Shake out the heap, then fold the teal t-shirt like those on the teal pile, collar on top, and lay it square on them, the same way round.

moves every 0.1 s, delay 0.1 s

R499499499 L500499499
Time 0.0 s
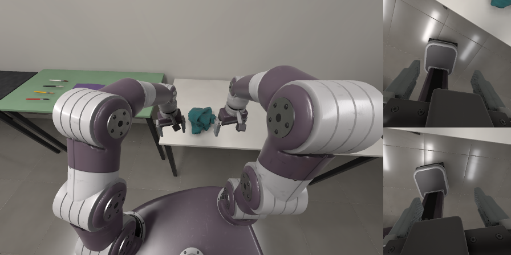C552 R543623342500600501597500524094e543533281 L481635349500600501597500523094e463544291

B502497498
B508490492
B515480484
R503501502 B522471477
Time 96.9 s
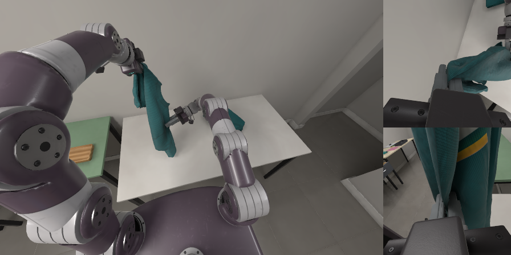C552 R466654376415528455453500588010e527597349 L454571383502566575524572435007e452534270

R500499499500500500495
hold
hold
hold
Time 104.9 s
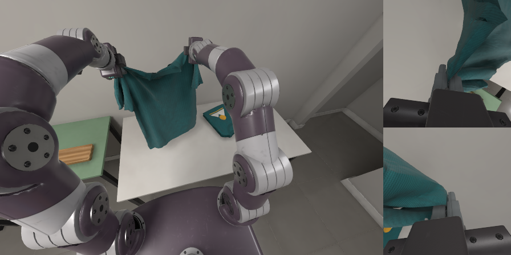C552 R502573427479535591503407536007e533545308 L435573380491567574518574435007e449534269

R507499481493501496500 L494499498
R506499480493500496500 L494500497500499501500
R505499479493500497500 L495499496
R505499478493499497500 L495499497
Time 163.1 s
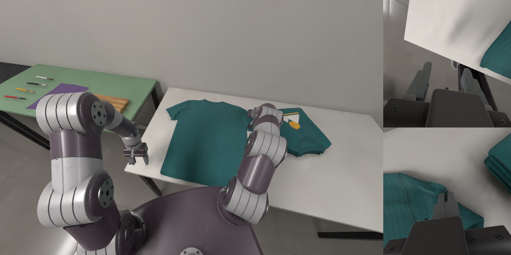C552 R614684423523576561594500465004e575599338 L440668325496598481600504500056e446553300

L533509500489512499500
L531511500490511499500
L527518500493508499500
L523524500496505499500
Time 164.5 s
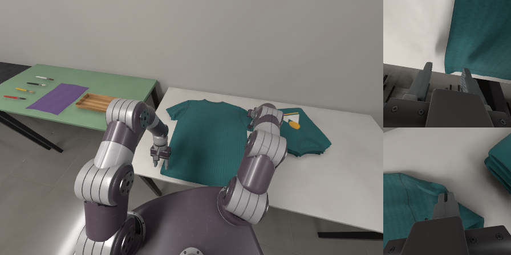C552 R613684423523576561594500465004e575599337 L462683326491593463598500478053e461569314

hold
hold
hold
L502504498
L504509497
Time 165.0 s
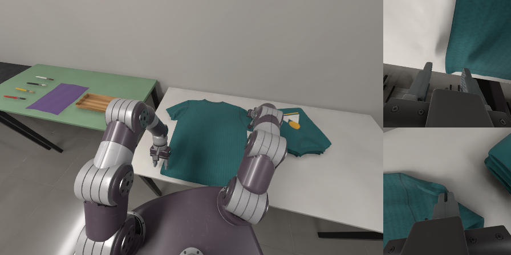C552 R613684423523576561594500465004e575599337 L462683326491593463598500478053e461569314

L504512497
L503510498
L502506498
hold
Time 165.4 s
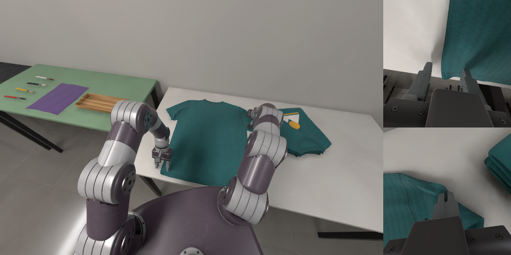C552 R613684423523576561594500465004e575599337 L464687325491593463598500478053e463572315

hold
hold
L499500499
L499501499
L499501498
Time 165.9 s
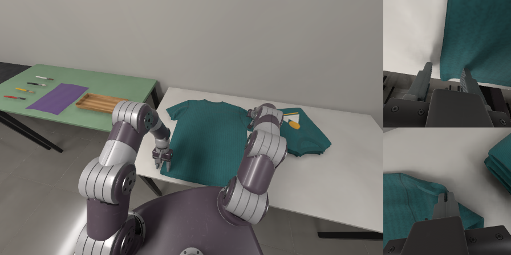C552 R613684423523576561594500465004e575599337 L464688325491593463598500478053e463572316

L499501498
L499501498
L499502498
L501501498500500500491
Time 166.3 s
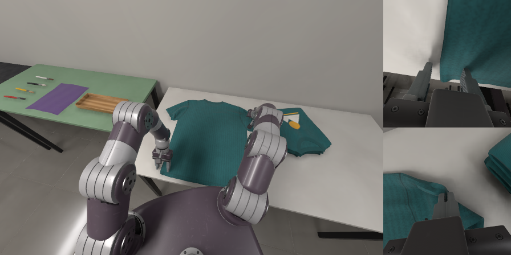C552 R613684423523576561594500465004e575599337 L464689325491593463598500478053e463573316

L503500498
L504500498500500500487
L504500498
L504501498500500500490
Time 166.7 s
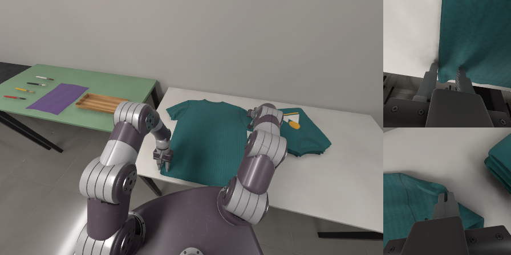C552 R613684423523576561594500465004e575599337 L465689324492593463598500478035e464573316

L504501497501500500490
L504501497501500500490
L504501497500500500490
L504501498500500500494
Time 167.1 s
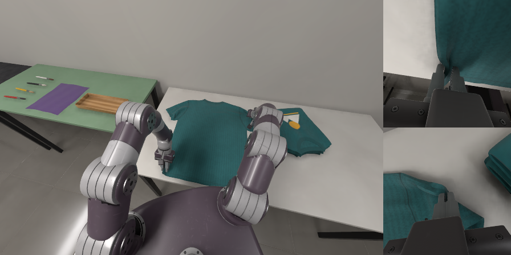C552 R613684423523576561594500465004e575599337 L467689324491593464598500478015e465573315

L504501498
L504501497500500499495
L503501497
L501501498500500500500
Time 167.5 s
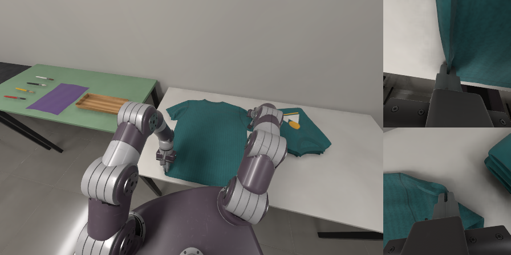C552 R613684423523576561594500465004e575599337 L469689323492593464598500478004e466573315

hold
hold
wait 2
R499499498 L499499498
R498500497 L498498497
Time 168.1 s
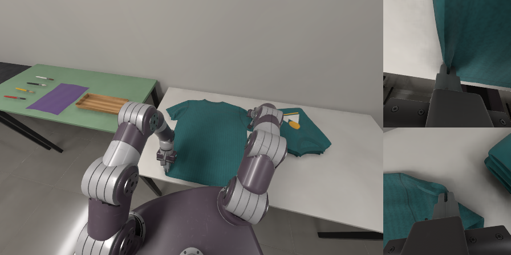C552 R613684423523576561594500465004e575599337 L469689323492593464597500478004e467573315

R495500495 L496498495
R493500493 L493498493
R492500491 L492498491
R492500491 L492498491
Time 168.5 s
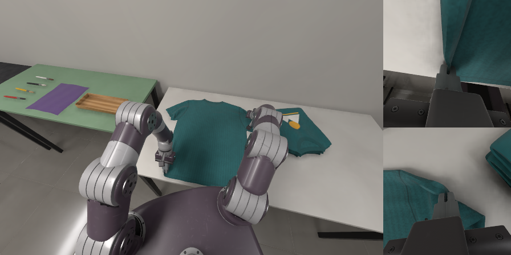C552 R612685421523576561594500465004e574599336 L467688321492593464598500478004e466572314

R492500491 L492499492
R492500491 L492500491
R492499492 L492499491
R492499491 L492499492
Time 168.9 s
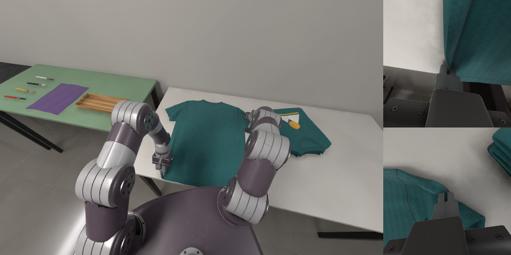C552 R608685418523575562594500465004e572599333 L464688318492593464598500478004e464571314

R493500491 L492499492
R493499491 L492499491
R493499491 L493499491
R492499491 L492500491
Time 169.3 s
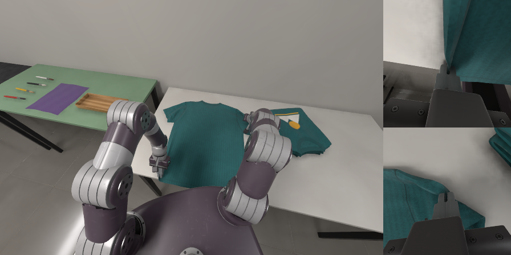C552 R605685414523576562594500465004e569598330 L461688315492593464598500478004e462569313

R492499491 L492500491
R492499492 L492500492
R494499493 L494499493
R495499495 L495499494
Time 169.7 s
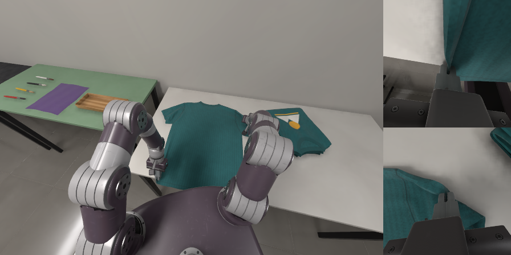C552 R603686411523576561594500465004e567598327 L458688312492593464598500478004e460569312

R497499497
hold
hold
hold
hold
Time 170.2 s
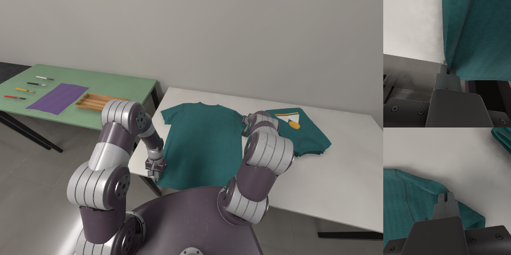C552 R602686411523576561594500465004e567598326 L458688311492593464597500478004e460568312

hold
hold
R499498499
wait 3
R499498499500500500522
R499498498500500500540
R501496498
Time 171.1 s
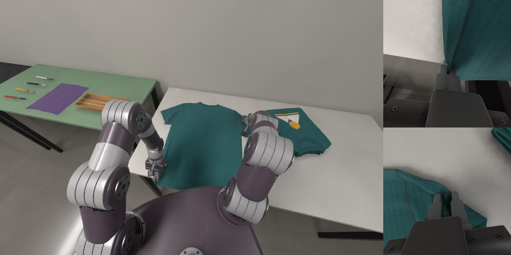C552 R602685411523576561594500465033e566597326 L458688311492593464597500478004e460568312

R503493498500500500507
R504487496
R503483495
R502487496
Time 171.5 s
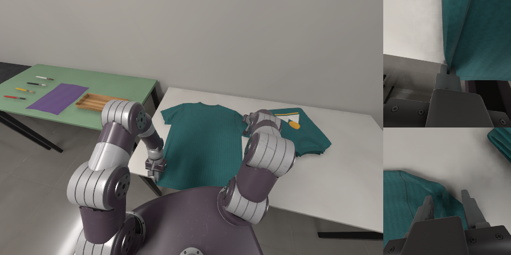C552 R603682410523576561594500465051e567595325 L458688311492593464597500478004e459568312

hold
hold
hold
R494490497500498500500
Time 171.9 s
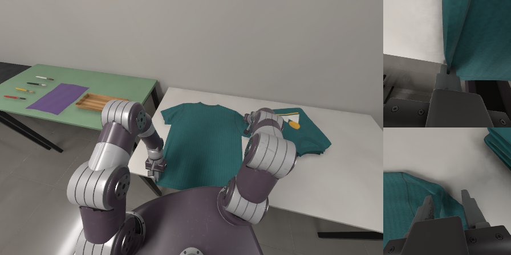C552 R603680409523576561594500465051e567592325 L458688311492593464598500478004e460568312

R487481495500496500500
R479471492500494500500
R472467491499491500500
R462473493499489500500
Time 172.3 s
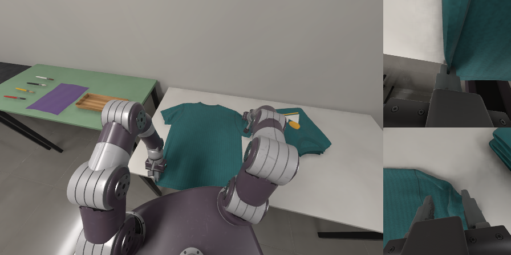C552 R597672407519576563596500472051e565587322 L458688311492593464597500478004e459568312

R454485496500489500500
R450493500501490500500
R449496502501490501500
R449496502500490501500
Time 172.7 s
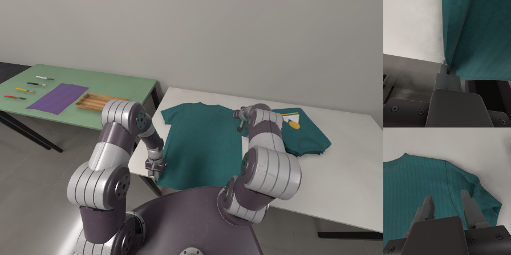C552 R579666407509575565599499486051e557581316 L458688311492593464597500478004e460568312

R450496503501491500500
R449497504501492500500
R449498504501492500500
R449498505501491501500
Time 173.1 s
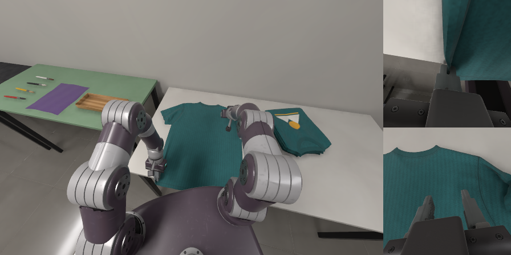C552 R558665408502575566600500498051e550580315 L458688311492593464597500478004e460568312

R450498505501492501500
R450498505501492500500
R450498505501492500500
R450497505501492500500
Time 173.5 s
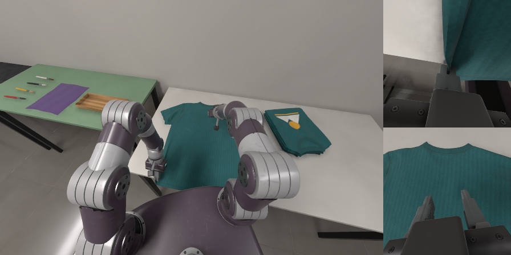C552 R537665411494574567600499510051e543579317 L458688311492593464597500478004e460568312

R450498505500492501500
R450498505501492501500
R451498505501492500500
R450499504501492500500
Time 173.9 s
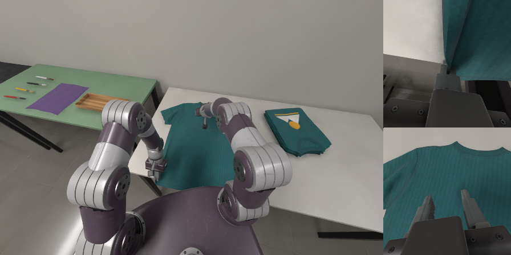C552 R516664413486573566598500521051e535578321 L458688311492593464597500478004e460568312

R450500504501492501500
R450501504501493501500
R451501504501493501500
R451503504501493501500
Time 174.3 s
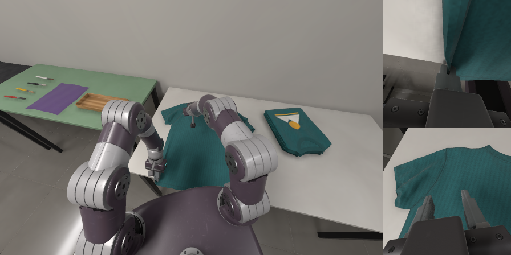C552 R495665415479573565595499531051e525578326 L458688311492593464597500478004e460568312

R451505505501493501500
R451506505501493501500
R451507504501493501500
R451507504502494501500
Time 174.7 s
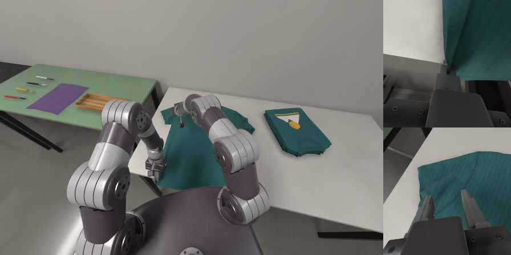C552 R475668417472572563592500540051e515581332 L458688311492593464597500478004e460568312

R453507505502494501500
R461506504501495500500
R472504503501496500500
R485502502
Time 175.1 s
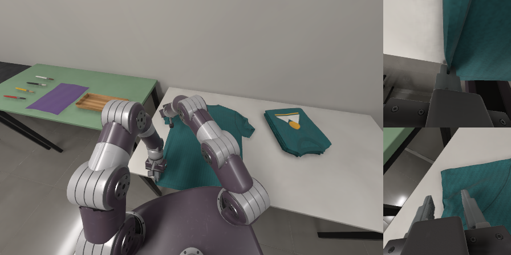C552 R457671418467571562588499547051e505585336 L458688311492593464597500478004e460568312

R495499501500499501500
hold
hold
hold
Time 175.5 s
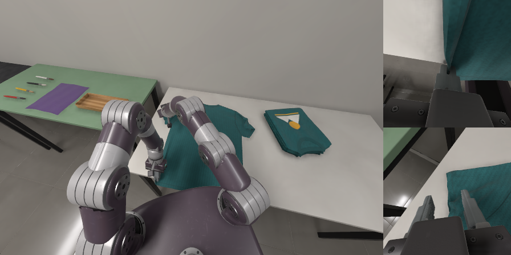C552 R454672419466571562587500549051e503587337 L458688311492593464598500478004e460568312

hold
R501499499
R502499499
hold
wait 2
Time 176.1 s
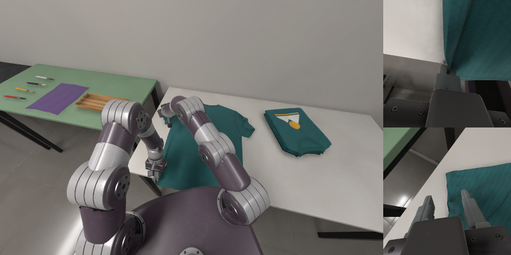C552 R455672419466571562587500548051e503587337 L458688311492593464598500478004e460568312

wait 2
R499501504501501500500
R497503508
R496505511501502500500e497517504 Le500501501
R495506513e496523504
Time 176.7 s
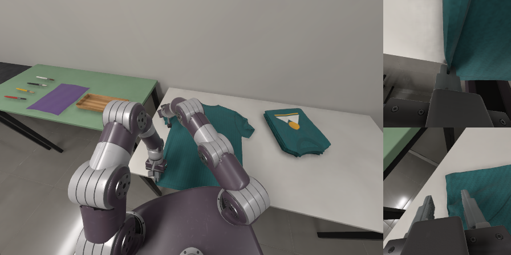C552 R454674422466570563588500548051e502591338 L458690311492593464598500478004e460570313

R494508513500502500500e497527504
R491506517500502500500
R491516516500503500500
R492519515
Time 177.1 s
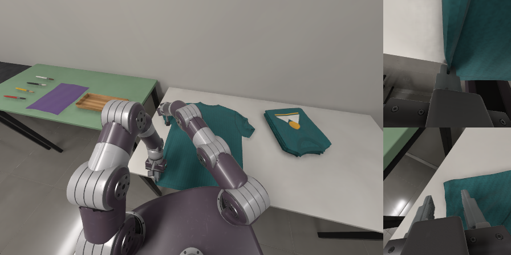C552 R451677428469570564590499545051e501598340 L458688311492593464597500478004e460568312

R495519513501502501500
R497516509
R498513505
R499507501501500500500
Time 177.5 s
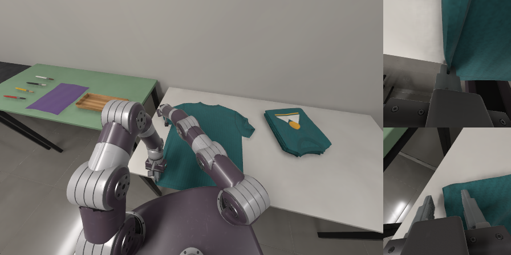C552 R449684433470570565591500542051e501616340 L458688311492593464597500478004e460568312

hold
hold
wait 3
R501499498
hold
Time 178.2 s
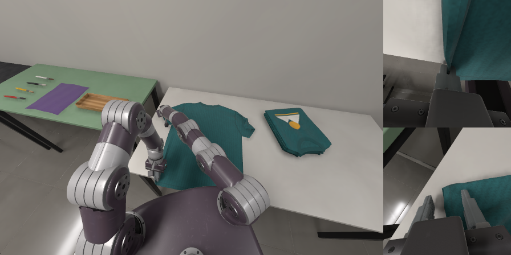C552 R449686433470569565591500542051e501621340 L458688311492593464597500478004e460568312

hold
R503500499
R505502499
R504502499
hold
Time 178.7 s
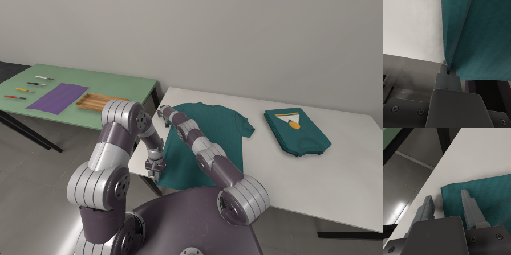C552 R450687433470569565591500542051e501621340 L458688311492593464598500478004e460568312

hold
hold
R500499499
R500500499
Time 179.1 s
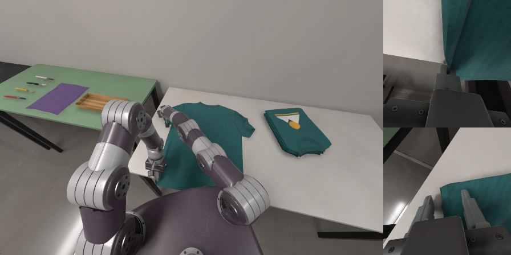C552 R450687433470569565591500542051e501622340 L458688311492593464598500478004e460568312

hold
R501500498
hold
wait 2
R500502499500502499500
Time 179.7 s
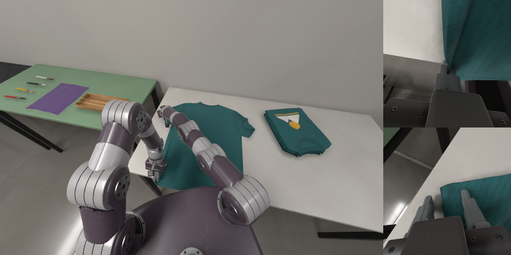C552 R450687434470569565591499542051e501623340 L458688311492593464598500478004e460568312

R501503500500503499492
R503502499500503499500
R505502500500502500485
R505502500500502500500
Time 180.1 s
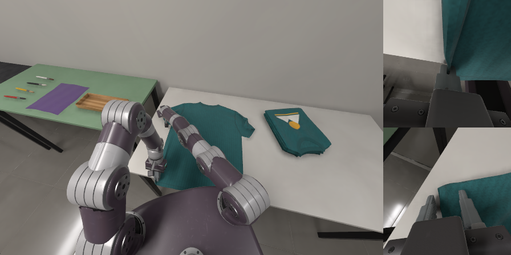C552 R450687435473569567592498539034e501629339 L458688311492593464597500478004e460568312

R506502500500502500490
R506502500499502500490
R507502500499501500493e502497502
R507502500499501500500e502495502
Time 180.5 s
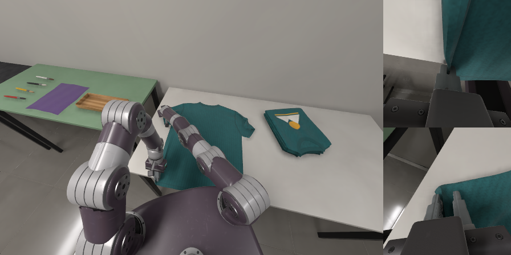C552 R452687435475569568593498537017e502630339 L458688311492593464598500478004e460568312

R507503500500502500493e501497502
R507502500
R506503500499501500497
R506503500499501500500
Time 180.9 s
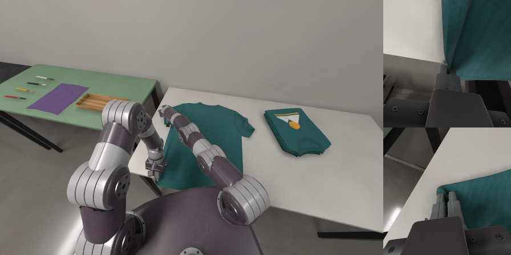C552 R454687436475569568593498535004e502627340 L458688311492593464598500478004e460569312

hold
R504503498499501499500
Re501497500
hold
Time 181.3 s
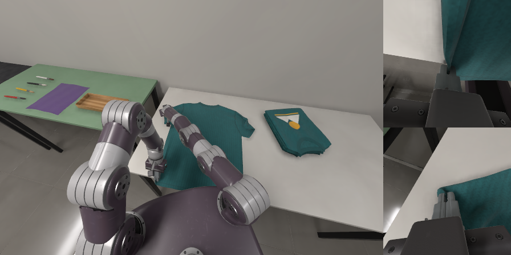C552 R455687437476569568594498534004e503629340 L458688311492593464598500478004e460569312

hold
hold
hold
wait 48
R504497497499503500500 L501497499
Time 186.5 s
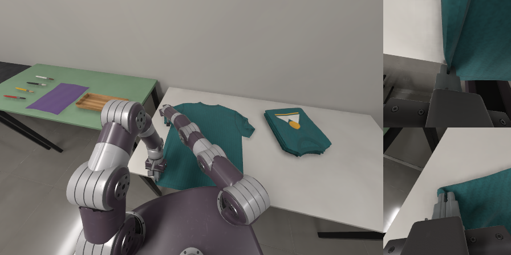C552 R455687437476569568594498534004e502627340 L458688311492593464597500478004e460568312

R506490497499505500500 L502494499
R508480497499506500500 L503491499
R511473496498506500500 L504489498500500501500
R514471496498506501500 L505488497
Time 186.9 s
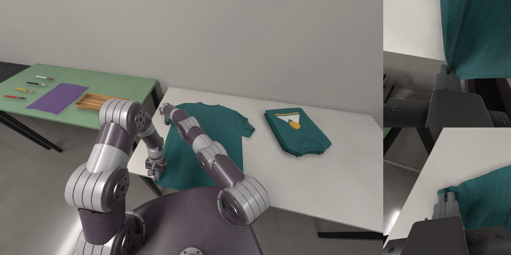C552 R457682436481570569596499528004e501618341 L459685310492593464598500478004e461566310

R516473495498506501500 L506489498
R517476495499506501500 L507490499500501501500
R517476496499506501500 L507490498
R518478496498506501500 L507490497
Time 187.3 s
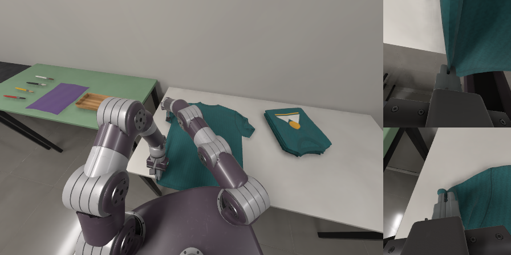C552 R463671435485571569598501520004e503601341 L461681310490593464597502477004e462563308

R518479495498506500500 L507491497
R519479495499505500500 L507491498
R519479495499505501500 L507491498500500501500
R520481495498506501500 L508492498
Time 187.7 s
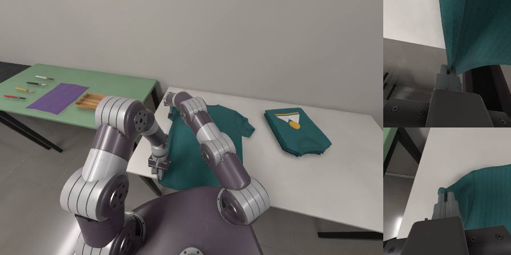C552 R471662434490572568599503512004e506590340 L464677310490593464597502477004e464560305

R521482495498507501500 L508492498
R521482495499506501500 L508492498
R521482495499506501500 L509492497500500501500
R523483494499506501500 L509493497
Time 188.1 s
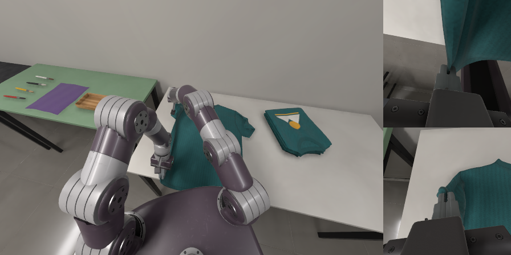C552 R480655432494574568600505503004e509581338 L468674309489593464597503477004e466558302

R525483494499506501500 L509493497
R525484494499506501500 L510493497500501500500
R526486494499506501500 L511494497
R528488494499506501500 L511495497500500501500
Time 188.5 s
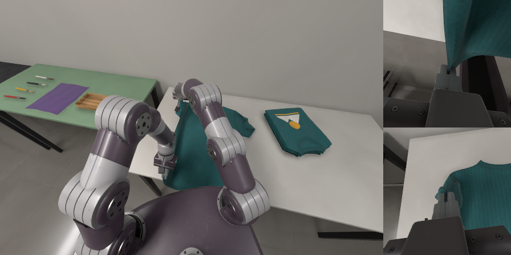C552 R490648430499574567600507494004e514572336 L472671308487593464597504476004e469556300

R529490493499506501500 L511495497
R529496493499506501500 L512498497
R529503493499506501500 L512501497
R528509493499506501500 L511503497500500501500
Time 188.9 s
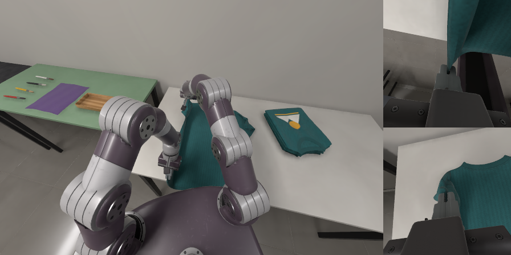C552 R502646428503575566599508486004e520566334 L477670307486592464597505476004e472555299

R527510494499506502500 L510503497
R526511493499506502500 L509504497
R524511494499506501500 L509504497501501500500
R523513494499506501500 L509505497
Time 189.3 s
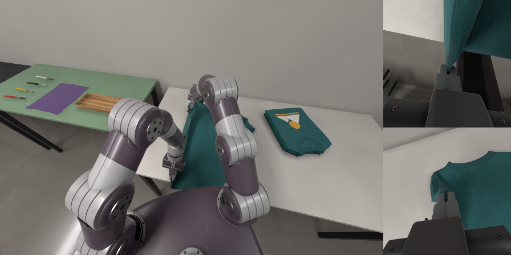C552 R514651426506576564597511478004e524565335 L481672306485592464597506476004e475557299

R522513494500506501500 L509505497
R521514494500506501500 L508505498500500501500
R520515494499506501500 L507505498
R519515495499506502500 L507506498
